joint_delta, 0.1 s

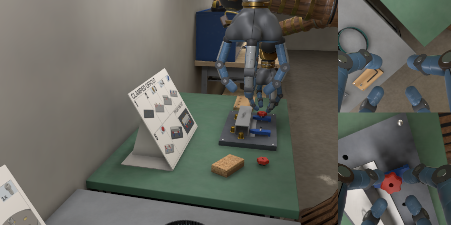R joints 34 72 -102 135 68 -95 -13, 411 -35 907, 1 -1 -100, -42 91 -1, 49, tips 0 -35 179, 33 -2 178, 4 34 179, -34 3 178. L joints 0 98 78 107 -101 -99 -18, 439 679 1184, 0 0 -100, 0 -100 0, 60, tips 0 40 179, 40 0 179, 0 -40 179, -39 0 179. Torso joints 343. Base. Camera 395 1501 1397, 27 -91 -33, -96 -28 -1

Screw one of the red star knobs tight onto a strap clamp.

R462518537495539490486504t500498500i504502501m496503500r497497501 L500501499499499499501499t500500500i500500500m500500500r499500500 T499 B500500500
